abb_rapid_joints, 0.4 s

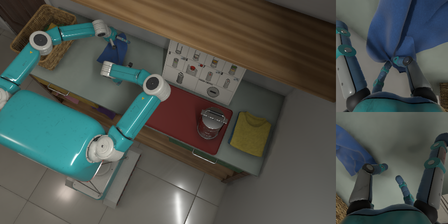R joints 102 42 -94 112 77 -67 -91, 456 -75 89, 34 5 -94, -93 -12 -34, 29, tips 0 -21 123, 95 0 109, 0 21 123, -95 0 109. L joints 96 21 -99 48 -90 57 -129, 686 91 68, 44 0 -90, -90 0 -44, 0, tips 0 6 122, 96 0 108, 0 -8 122, -96 0 109. Torso joints 378. Base. Camera -44 -583 1330, 31 14 -94, 40 -92 0
T_ROB_R: MoveAbsJ [101.7,41.5,-94.2,112.4,76.5,-67.2,-91.3], vmax, fine, tool0;
T_ROB_R: g_MoveTo 28.5;
T_ROB_R: Set_thumb [0.0,-21.1,123.1];
T_ROB_R: Set_index [95.4,0.0,109.3];
T_ROB_R: Set_middle [0.0,20.9,122.9];
T_ROB_R: Set_ring [-95.4,0.0,109.3];
T_ROB_L: MoveAbsJ [96.5,20.8,-98.5,47.6,-90.0,56.6,-129.2], vmax, fine, tool0;
T_ROB_L: g_MoveTo 0.4;
T_ROB_L: Set_thumb [0.0,6.3,122.4];
T_ROB_L: Set_index [96.1,0.0,108.4];
T_ROB_L: Set_middle [0.0,-7.5,122.4];
T_ROB_L: Set_ring [-96.1,0.0,108.6];
Set_torso [378.3];
Set_base [0.0,0.0,0.0];

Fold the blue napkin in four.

T_ROB_R: MoveAbsJ [101.8,34.9,-93.9,106.2,73.5,-66.9,-91.0], vmax, fine, tool0;
T_ROB_R: g_MoveTo 28.9;
T_ROB_R: Set_index [96.8,0.0,107.7];
T_ROB_R: Set_middle [0.0,21.7,122.9];
T_ROB_R: Set_ring [-96.8,0.0,107.7];
T_ROB_L: g_MoveTo 0.0;
T_ROB_L: Set_thumb [0.0,1.9,120.0];
T_ROB_L: Set_index [95.9,0.0,108.8];
T_ROB_L: Set_middle [0.0,-2.0,119.7];
T_ROB_L: Set_ring [-96.6,0.0,108.6];
